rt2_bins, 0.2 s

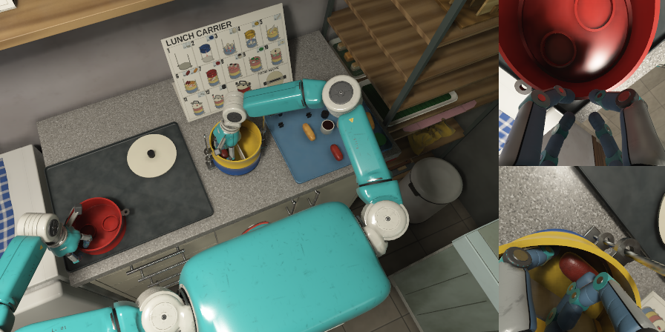R 477 -16 81, 0 24 -97, 100 5 1, 71, tips 0 -42 123, -17 0 79, 0 43 123, 11 0 102. L 334 479 83, 1 -2 -100, 2 -100 2, 27, tips 0 20 123, 20 0 123, 0 -21 123, -21 0 123. Base. Camera -93 126 1156, 40 -17 -90, -38 -93 0

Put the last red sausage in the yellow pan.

0 128 128 133 128 128 128 113 128 128 128 128 128 128 128 128 128 128 128 128 128 128 128 128 128 128 200 128 128 128 128 128 128 128 128 128 128 128 128 128 128 128
